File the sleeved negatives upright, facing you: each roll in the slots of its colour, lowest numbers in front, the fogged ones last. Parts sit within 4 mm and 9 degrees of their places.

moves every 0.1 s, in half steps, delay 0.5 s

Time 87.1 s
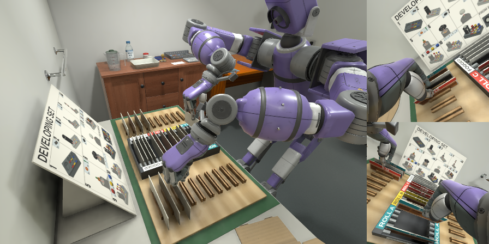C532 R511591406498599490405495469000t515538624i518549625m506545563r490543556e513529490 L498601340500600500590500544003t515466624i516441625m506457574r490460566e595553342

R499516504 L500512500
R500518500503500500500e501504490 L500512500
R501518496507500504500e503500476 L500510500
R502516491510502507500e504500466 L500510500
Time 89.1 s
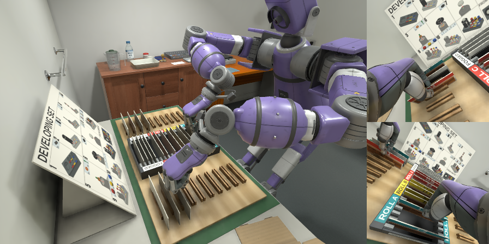C532 R511605405497600499405497470000t516538624i517549625m506545563r490543556e513535482 L498607340500600500590500544003t515466624i516441625m506457574r490460566e594556342

Rt501498500i499505502 L500498500t500499499i500502499
R500494500t501494500i498515502m500499504r500498504 L500494500t501495498i501505498m500500499r500500499
R497486503t500495500i498511500m500499507r500499505 L500484500t501490496i501509496m500500497r500500497
R482476511500498500500t499498500i499506499m500499508r500499505 L500464500t501489496i502510496
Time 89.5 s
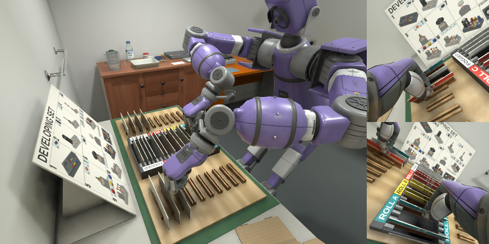C532 R511606405497600499405497470000t515535624i517549625m506545563r490543556e513536482 L498607340500600500590500544000t515462624i516444625m506457574r490460566e595556342

R466470520t499502500i500500499r500499506 L500448500t501489496i502510496m500500497r500500497
R445472534500496500500t500504500m500499503 L499438501m500500497r500500497
R428478543500494500500t500504500m500500502r500499504e496488567 L499438504m500500497e497468500
R416490551501492499500e498494571 L495450520500498503500m500500497r500500497
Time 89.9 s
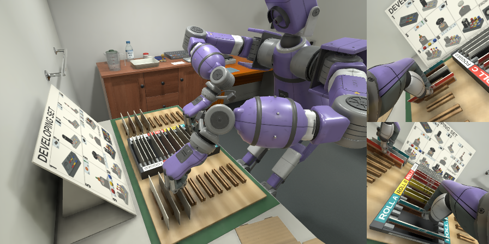C532 R511605405497600499405497470005t516531624i516558627m506544566r490542558e513535482 L498606340501600500590500544000t515460624i517447625m506457574r490460565e595556342

R412498552500492497500m500501502e499504569 L489464542
R409504555500492497500 L482482565502496504500t501490497m500500497r500499497
R408506557500492500500 L476494583503494506500
R408506557500492500500 L474500598503492506500m500500497r500499498
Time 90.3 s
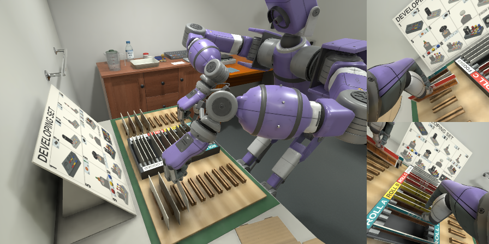C532 R502599410497600499405497468004t515532624i516560625m506543572r490541564e512532493 L498595340500600500590500544000t515459624i517447625m506456570r490460561e594550342

R412504552500494500500 L472500602502492507500
R415504549500494500500e504508528 L471502609503492508500e452498535
R424504545500494500500e504504520 L471502606503492508500m500499498r500498499e451496539
R445502534500496500500 L473500595502492507500e451498542
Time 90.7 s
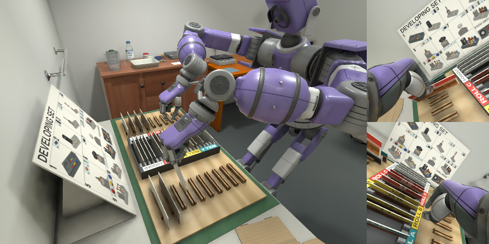C532 R486599420499600499407499463003t515534624i516560625m507544574r490540566e512533504 L496589348498600500589502546000t515459624i517447625m506456567r490459558e592548343

R463502523500496500500 L477500585502494504500
R482500511500498500500 L483500566502496504500
L488500546502496504500
R500500500 L494502522
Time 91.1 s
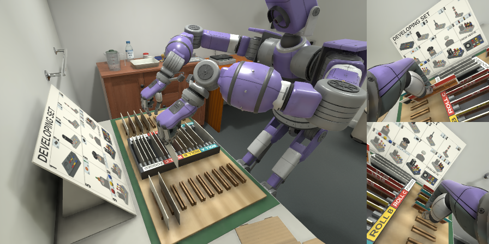C532 R467600432500600500409500458003t515534624i516560625m507544575r490540566e513536513 L490589370493600502586505551000t515459624i517447625m506456564r490459556e583549349

L497500506
hold
hold
R501502499 L500512500500502500500
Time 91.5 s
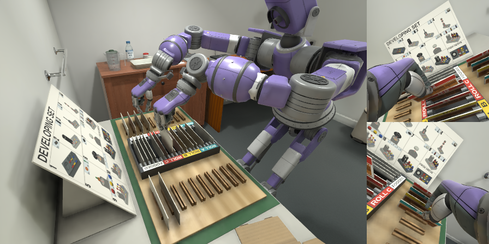C532 R458600437500600500410500456003t515534624i516560625m507544575r490540566e513538515 L484589388488599503583508555000t515459624i517447625m506455563r490457556e574549358

R501506499 L501524499
R500508500 L501532499500502500500
R500510500 L501532499500502500500t502490496
R500512500 L500530500
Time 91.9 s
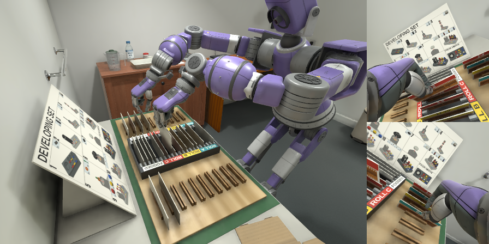C532 R458600437500600500410500456003t515534624i516560625m507544575r490540566e513538515 L484589391488599503582508556000t515459624i517447625m506455562r490457556e572549359

R500512500 L501528499
R500514500 L503524497e503504497
R500514500 L504518493
R500512500 L501514496499500499500
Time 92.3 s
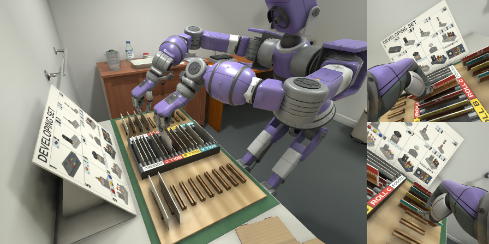C532 R458601437500600500410500456003t515534624i516560625m507544575r490540566e513538515 L484594391488599503583508555000t515459624i517447625m506455562r490457556e573551359

R500512500 L499516499
R500512500 L496518504493500496500
R500510500 L496520507488500495500
L498516509490500496500
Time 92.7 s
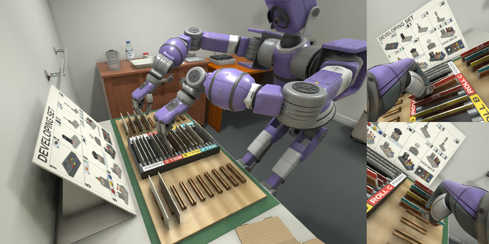C532 R458604437500600500410500456003t515534624i516560625m507544575r490540566e513539514 L484600390488599503583509555000t515459624i517447625m506455562r490457556e573554359

R500504500 L497514506493500496500
L499508504
L500504503
hold
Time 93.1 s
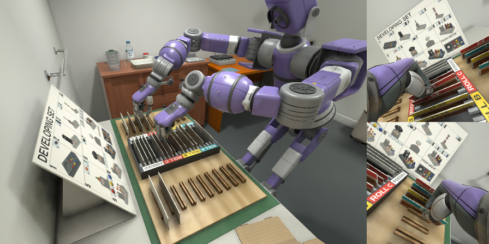C532 R458607437500600500410500456003t515534624i516560625m507544575r490540566e513541514 L484604391490600498584509554000t516459624i517447625m506455562r490457556e572555361

hold
Rt500505500i501495500 L500502500t501495498i500505498
L500504500t499500500i500501500
Ri501495500 Lt500501500i500499500
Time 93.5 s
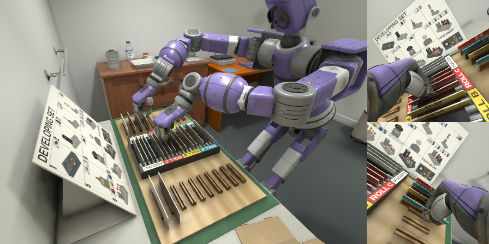C532 R458607437500600500410500456003t515534624i516560625m507544575r490540566e513541514 L484605391492600495584509554000t516459624i517447625m506455562r490457556e570556363

Rt500504500i500495500 Lt500502500i500498500
Rt500504500i500495500 Lt501502500i500498500
R500498500 Lt501503500i500497500
R500494500t500504498i501495498m500500499 L500494500t501504500i500497500
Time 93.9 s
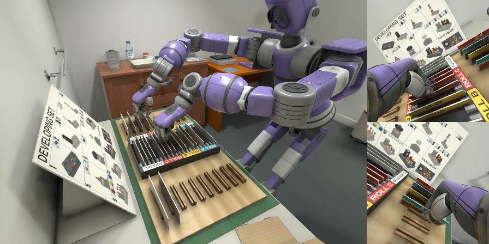C532 R458607437500600500410500456000t515536624i516558626m507544575r490540566e513541514 L484606391492600495584509554000t515459624i517447625m506455562r490457556e570556362

R500484500t501509496i502492496m500500497r500500497 L500486497
R500464500t501512495i502490496 L502476483500502500500t500503500
R500446500t501514495i501492496m500500497r500500497e503472503 L505470464501502499500
R500438500t501513496i501494497m500500497r500500497e506468503 L507470442501504499500t499500500m500500501
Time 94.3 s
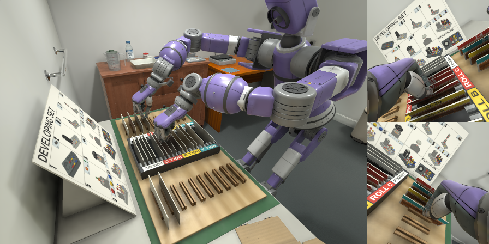C532 R458607437500600500410500456000t515540625i516554626m507544575r490540566e513541514 L484606391492600495584509554000t515461624i517445625m506455562r490457556e570556362

R503438497i501494497m500500497e506470503 L511476426503504497500i499499500m500500502r500502505
R519450491i501494497m500500497r500500497e506474503 L511490413501504496500t499500501m500501507r500501505
R539462481499502501500 L511498407501506496500t500501501i499499500m500501504r500501505
R559480470497504500500t502513495i501494497m500500497r500501497 L512504406501506496500m500501507r500501505
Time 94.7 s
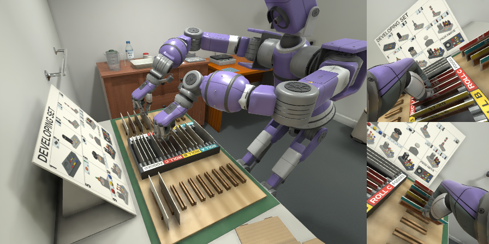C532 R458600437500600500410500456000t515538624i517550625m507544571r490541563e513538515 L484602388492600496584509553001t516465624i517442625m506455562r490457556e572554360

R573492461497506500500 L512504406503506497500m500500505r500501505e535496470
R588502453496506502500i501494497m500500497r500501498 L512504403504504496500m500500505r500501504
R594502450496506502500 L513502409503504497500
R600500450494506500500t503513496i501495497m500501498r500501499e497486465 L513504412501504496500m500500502
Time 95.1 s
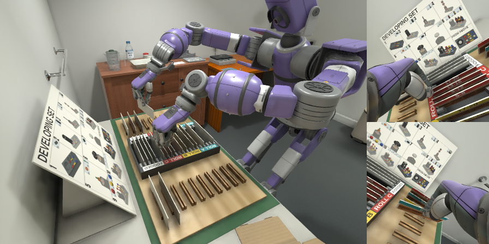C532 R462590435499600499410499456000t514538625i517550625m507544568r490541559e514532515 L486599370495600497586506550002t515465624i516441625m506456568r490458561e579552352

R597500450494506500500e498480458 L512504424501504496500
R598500449494506500500 L507502442501504499500
R597502450494506500500 L504502460
R588502456494506500500 L502502480
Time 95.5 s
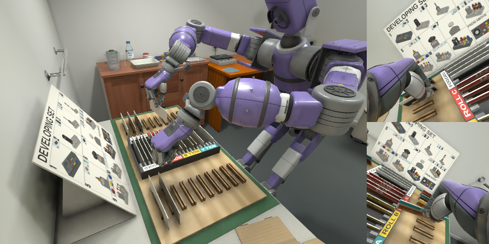C532 R477589427498600496408497460000t514538624i517550625m507544565r490542557e514531513 L489599353498600499588502547002t515466625i516441625m506457573r490459566e585552348

R580502459497506500500e503488438 L501500493499500499500
R558500469497504500500
R541500478
R521502489499502499500
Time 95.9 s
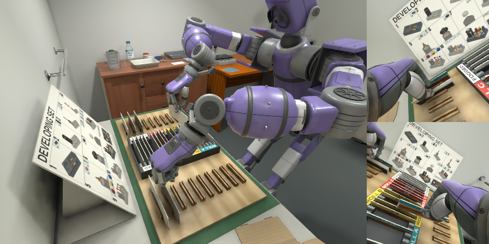C532 R498589416497600493407495464000t515538624i517550625m507545564r490543556e514528504 L491600339499600500590500544002t515466625i516441625m507457574r490459566e588552346

hold
R500500500
hold
hold
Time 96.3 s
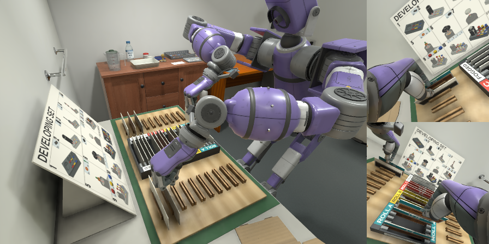C532 R512589408496599490406493468000t515538625i517550625m507545563r490543556e514526492 L491600337500600500590500544002t515466625i516441625m507457574r490459566e588552346

R497510500501500496500 L500502500
R494522497502502491500 L500504500
R494530497501504490500 L500508500
R496532499 L500510500
R499532501 L500512500
